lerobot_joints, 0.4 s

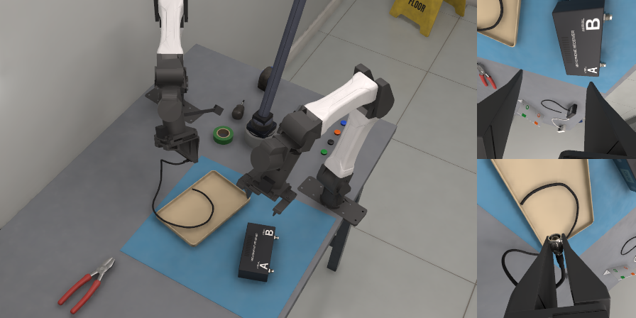R joints 41 0 106 47 82 56, 292 -18 136, 25 41 -88, 16 88 45, 14. L joints 13 -17 112 60 88 20, 308 223 155, 41 -12 -90, -8 98 -17, 75. Camera 1170 733 1395, -56 -38 -74, -62 79 6
{"right_j1.pos": 41.3, "right_j2.pos": 0.1, "right_j3.pos": 105.7, "right_j4.pos": 46.7, "right_j5.pos": 82.1, "right_j6.pos": 55.7, "right_grip.pos": 18, "left_j1.pos": 12.9, "left_j2.pos": -16.9, "left_j3.pos": 112.0, "left_j4.pos": 59.6, "left_j5.pos": 88.5, "left_j6.pos": 20.2, "left_grip.pos": 100}

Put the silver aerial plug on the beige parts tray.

{"right_j1.pos": 50.1, "right_j2.pos": 10.8, "right_j3.pos": 107.7, "right_j4.pos": 39.4, "right_j5.pos": 86.4, "right_j6.pos": 81.5, "right_grip.pos": 5, "left_j1.pos": 12.8, "left_j2.pos": -16.8, "left_j3.pos": 111.7, "left_j4.pos": 59.7, "left_j5.pos": 88.2, "left_j6.pos": 19.9, "left_grip.pos": 100}
